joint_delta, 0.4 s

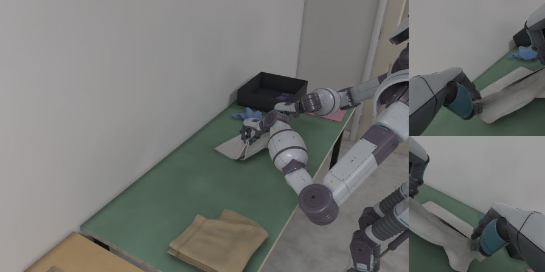R joints 64 29 -67 126 -2 -107 78, 622 -23 954, 27 -8 -96, 93 -25 28, 0, tips 20 40 154, 30 62 155, 3 60 155. L joints 47 52 -38 124 27 -61 41, 678 194 955, 27 -7 -96, -93 24 -28, 0, tips 21 -43 154, 30 -63 155, 8 -62 154. Torso joints 501. Base. Camera 24 1566 1905, 47 -71 -52, -84 -54 -2

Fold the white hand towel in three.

R474500436524396486530499t506541483i498475488m504488493 L390535534544400585556500t505461483i498525488m499511493 B500500500
